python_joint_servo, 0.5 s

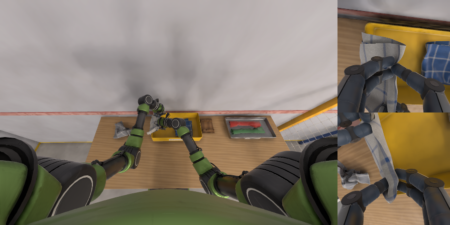R joints -26 -2 97 48 -52 117, 480 74 165, 21 33 -92, -29 -88 -38, 0, tips 0 -8 142, 12 8 144, -12 8 144. L joints -8 15 85 41 -86 99, 576 73 174, 10 -3 -99, 2 -100 4, 0, tips 0 5 141, 12 -6 144, -12 -6 144. Torso joints 837. Base. Head 0 58. Camera 103 0 978, 53 0 -85, 0 -100 0
right.servo_j([-0.449, -0.039, 1.699, 0.844, -0.902, 2.040])
right.gripper.move(0.000)
right.move_thumb(0.000, -0.008, 0.142)
right.move_index(0.012, 0.008, 0.144)
right.move_middle(-0.012, 0.008, 0.144)
left.servo_j([-0.146, 0.254, 1.481, 0.707, -1.508, 1.734])
left.gripper.move(0.000)
left.move_thumb(0.000, 0.005, 0.141)
left.move_index(0.012, -0.006, 0.144)
left.move_middle(-0.012, -0.006, 0.144)
torso.move(0.837)
base.move(0.000, 0.000, 0.000)
head.move(-0.001, 1.014)

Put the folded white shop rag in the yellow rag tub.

right.servo_j([-0.233, -0.099, 1.581, 1.158, -0.973, 1.671])
right.move_thumb(0.000, 0.014, 0.129)
right.move_index(0.012, -0.010, 0.135)
right.move_middle(-0.012, -0.009, 0.136)
left.servo_j([-0.318, 0.309, 1.292, 0.585, -1.317, 1.794])
left.move_thumb(0.000, -0.015, 0.129)
left.move_index(0.012, 0.010, 0.135)
left.move_middle(-0.012, 0.011, 0.136)
